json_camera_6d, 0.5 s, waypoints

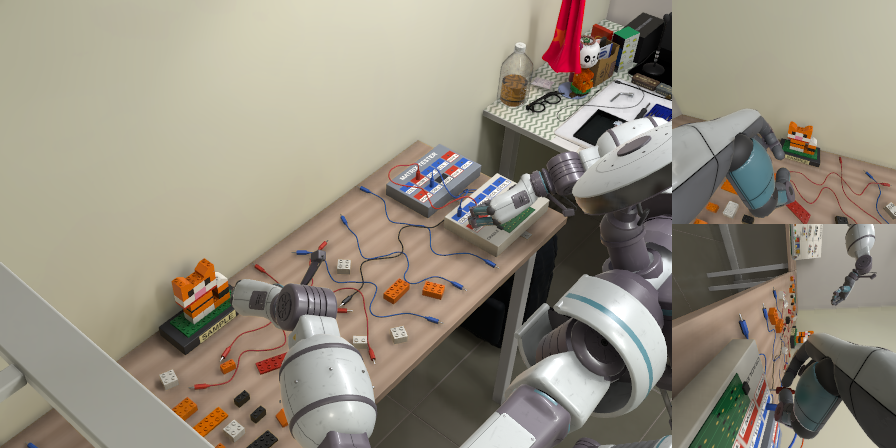R 345 -26 2194, -63 11 77, -67 44 -60, 0, tips 24 44 133, 28 70 136, 9 56 79. L -133 155 1719, 12 21 97, 98 13 -15, 6, tips 24 -39 133, 26 -77 135, 9 -54 92. Camera 1560, -1 -73 -68
{"right": {"position": [0.345, -0.026, 2.194], "rotation": [0.403, 0.893, 0.202, -0.666, 0.437, -0.604], "gripper": 0.000, "thumb": [0.024, 0.044, 0.133], "index": [0.028, 0.070, 0.136], "middle": [0.009, 0.056, 0.079]}, "left": {"position": [-0.133, 0.155, 1.719], "rotation": [0.163, -0.968, 0.191, 0.979, 0.135, -0.155], "gripper": 0.006, "thumb": [0.024, -0.039, 0.133], "index": [0.026, -0.077, 0.135], "middle": [0.009, -0.054, 0.092]}}

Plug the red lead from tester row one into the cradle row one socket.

{"right": {"position": [0.346, -0.024, 2.198], "rotation": [0.402, 0.893, 0.205, -0.666, 0.438, -0.603], "gripper": 0.000, "thumb": [0.025, 0.054, 0.128], "index": [0.029, 0.061, 0.131], "middle": [0.009, 0.056, 0.079]}, "left": {"position": [-0.133, 0.155, 1.718], "rotation": [0.163, -0.968, 0.190, 0.979, 0.135, -0.155], "gripper": 0.006, "thumb": [0.024, -0.039, 0.133], "index": [0.026, -0.077, 0.135], "middle": [0.009, -0.054, 0.092]}}
